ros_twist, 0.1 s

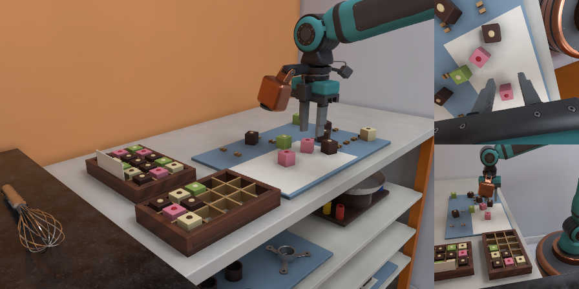R 589 133 93, 0 1 -100, -99 -10 0, 41. Camera -91 720 371, 85 -41 -34, -45 -89 -3

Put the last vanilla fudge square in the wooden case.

twist: {linear: {x: 0.046, y: -0.230, z: 0.001}, angular: {x: -0.02, y: -0.08, z: -0.13}}
gripper: {position: 0.041}
